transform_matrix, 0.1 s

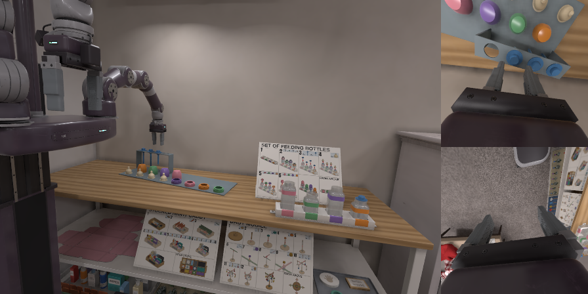R 330 -247 440, 0 0 -100, 0 100 0, 94. L 53 740 193, 1 6 -100, -100 8 0, 42. Base. Camera 708 -682 455, -17 97 -17, 98 18 5
right matrix: -1.000 0.000 -0.001 0.330 0.000 1.000 -0.001 -0.247 0.001 -0.001 -1.000 0.440; gripper: 0.094
left matrix: -0.082 -0.997 0.006 0.053 -0.995 0.082 0.064 0.740 -0.064 -0.001 -0.998 0.193; gripper: 0.042
base: 0.000 0.000 0.000

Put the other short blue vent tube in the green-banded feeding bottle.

right matrix: -1.000 0.000 0.000 0.330 0.000 1.000 -0.001 -0.246 0.000 -0.001 -1.000 0.440
left matrix: -0.082 -0.997 0.007 0.054 -0.994 0.083 0.065 0.741 -0.066 -0.001 -0.998 0.172
